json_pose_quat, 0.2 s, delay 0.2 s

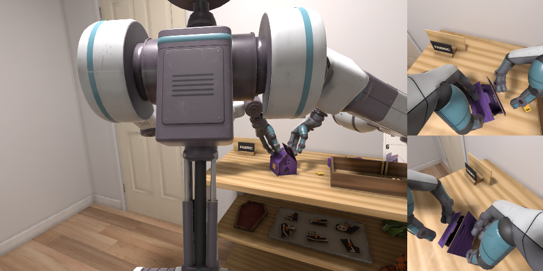R 604 -382 108, -49 30 -82, 86 30 -41, 34, tips 21 31 153, 30 85 154, 5 85 155. L 582 -283 122, -29 -50 -81, -91 -12 40, 34, tips 21 -31 153, 30 -85 154, 6 -85 155. Base. Camera -515 -57 473, 96 10 -24, 9 -99 -4
{"right": {"position": [0.604, -0.382, 0.108], "rotation": [0.302, -0.589, -0.749, 0.035], "gripper": 0.034, "thumb": [0.021, 0.031, 0.153], "index": [0.030, 0.085, 0.154], "middle": [0.005, 0.085, 0.155]}, "left": {"position": [0.582, -0.283, 0.122], "rotation": [0.301, 0.749, -0.589, 0.043], "gripper": 0.034, "thumb": [0.021, -0.031, 0.153], "index": [0.030, -0.085, 0.154], "middle": [0.006, -0.085, 0.155]}, "base": [0.000, 0.000, 0.000]}

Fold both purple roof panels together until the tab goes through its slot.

{"right": {"position": [0.603, -0.378, 0.109], "rotation": [0.302, -0.588, -0.749, 0.034], "index": [0.031, 0.086, 0.155]}, "left": {"position": [0.584, -0.290, 0.118], "rotation": [0.302, 0.748, -0.589, 0.044], "thumb": [0.021, -0.030, 0.153], "index": [0.030, -0.086, 0.155]}}
